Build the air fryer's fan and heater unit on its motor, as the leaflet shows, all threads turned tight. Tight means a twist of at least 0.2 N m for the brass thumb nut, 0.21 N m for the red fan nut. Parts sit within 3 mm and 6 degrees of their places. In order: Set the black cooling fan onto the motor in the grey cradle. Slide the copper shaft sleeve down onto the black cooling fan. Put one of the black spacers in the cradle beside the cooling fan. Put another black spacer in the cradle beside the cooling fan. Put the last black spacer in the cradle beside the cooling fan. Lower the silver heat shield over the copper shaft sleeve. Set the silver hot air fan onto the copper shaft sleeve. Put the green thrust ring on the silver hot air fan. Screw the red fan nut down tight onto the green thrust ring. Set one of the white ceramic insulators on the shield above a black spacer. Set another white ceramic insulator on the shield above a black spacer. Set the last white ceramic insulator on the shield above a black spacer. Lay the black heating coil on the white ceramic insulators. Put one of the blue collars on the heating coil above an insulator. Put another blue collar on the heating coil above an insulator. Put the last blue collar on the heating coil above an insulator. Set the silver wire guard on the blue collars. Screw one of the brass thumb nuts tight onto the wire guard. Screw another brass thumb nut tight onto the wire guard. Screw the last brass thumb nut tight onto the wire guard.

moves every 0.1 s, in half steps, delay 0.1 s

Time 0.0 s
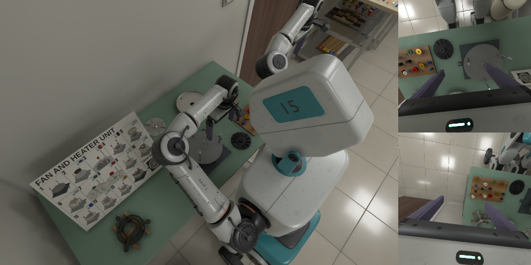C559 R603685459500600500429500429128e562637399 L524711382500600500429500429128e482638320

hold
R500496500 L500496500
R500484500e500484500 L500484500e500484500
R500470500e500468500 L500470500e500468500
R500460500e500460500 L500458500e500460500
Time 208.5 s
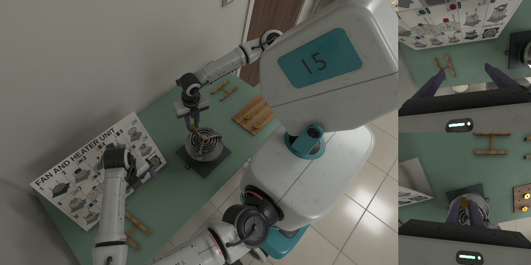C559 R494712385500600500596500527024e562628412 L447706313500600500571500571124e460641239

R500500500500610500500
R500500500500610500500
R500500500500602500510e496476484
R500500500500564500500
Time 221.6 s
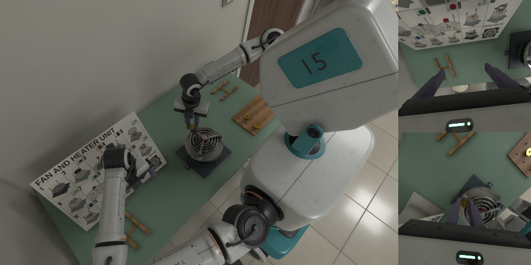C559 R494713385500600500590500455024e562625411 L447706313500600500571500571124e460641239

R500500500500562500500
R500500500500522500500
hold
hold
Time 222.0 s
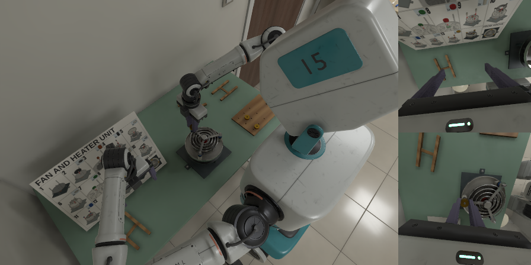C559 R494713385500600500566500425030e561623410 L447706313500600500571500571124e460641239

hold
R500500500500492500500
R500500500500452500500
R500500500500410500500
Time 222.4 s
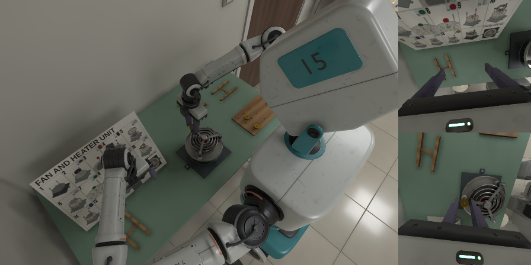C559 R494713385500600500568500426034e561623410 L447706313500600500571500571124e460641239

R500500500500392500500
R500500500500388500500
R500500500500388500500
R500500500500390500500
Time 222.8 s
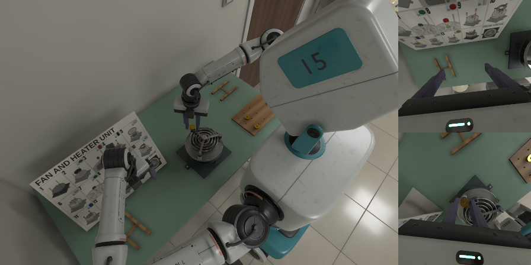C559 R494713385500600500600500494034e562628412 L447706313500600500571500571124e460641239

R500500502500390500500
R500500500500388500500e500510504
R500500500500388500500
R500502500500390500500
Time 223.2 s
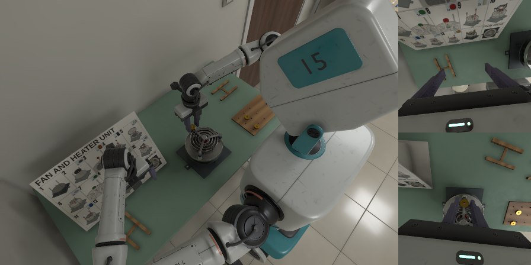C559 R494713385500600500570500571034e562631414 L447706313500600500571500571124e460641239

R500500500500390500500
R500500500500388500500
R500500500500388500500
R500500500500390500500
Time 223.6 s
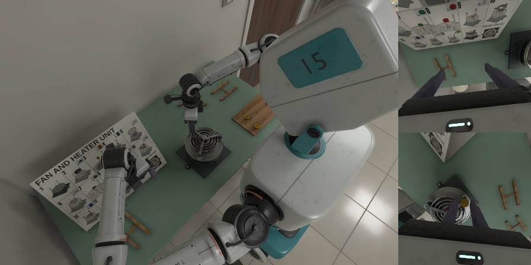C559 R494713385500600500492500600034e562634415 L447706313500600500571500571124e460641239

R500500500500390500500
R500500500500388500500
R500500500500388500500
R500500498500390500500e502502502
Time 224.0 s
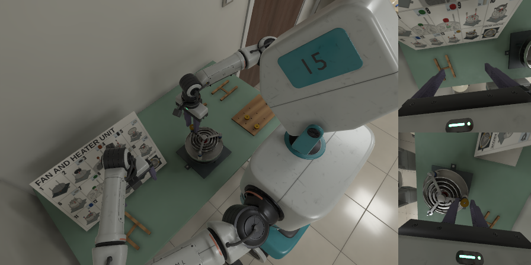C559 R494713385500600500413500550034e562638416 L447706313500600500571500571124e460641239

R500500500500390500500
R500500500500388500500
R500502500500388498500
R500500500500396498466
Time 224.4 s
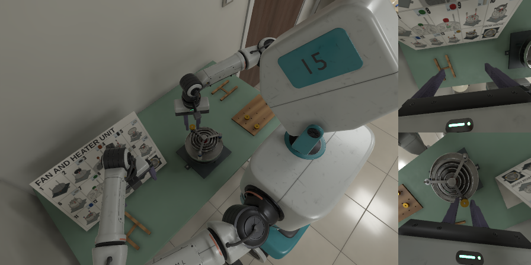C559 R494713385500600500402500478034e562639416 L447706313500600500571500571124e460641239

R500500500500436500500
hold
hold
hold
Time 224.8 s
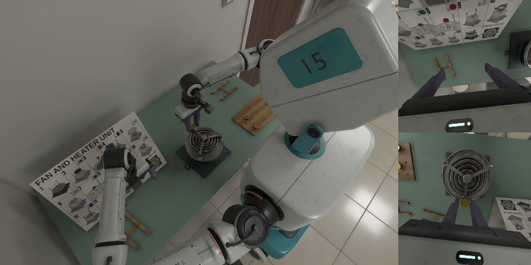C559 R494713385500600500425500434033e562640416 L447706313500600500571500571124e460641239

R500500500500500500500
hold
hold
R500500500500550500500
R500500500500600500500
